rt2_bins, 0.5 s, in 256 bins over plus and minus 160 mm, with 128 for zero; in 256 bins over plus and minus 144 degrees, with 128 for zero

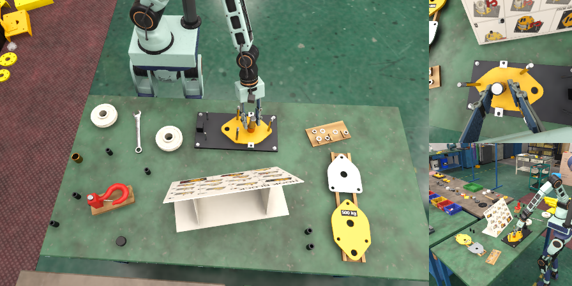R 324 404 85, 35 13 -93, 34 -94 0, 41. Base. Camera 919 313 1096, -44 -4 -90, -6 100 -2

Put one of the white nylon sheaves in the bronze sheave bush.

0 148 95 189 128 129 128 179 128 128 128
